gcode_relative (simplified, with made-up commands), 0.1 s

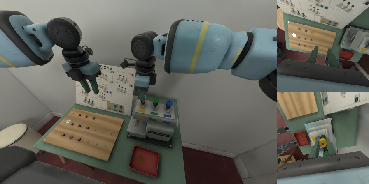R 498 65 218, 0 0 -100, 100 0 0, 25. L 450 280 250, 0 0 -100, 0 -100 0, 31. Base. Head 13 41. Camera 203 19 505, 73 17 -66, 23 -97 0

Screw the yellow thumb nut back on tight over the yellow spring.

T1 G91 G1 X-0.2 Y0.8 Z-1.0 A0.1 B0.1 C5.8 S34.5
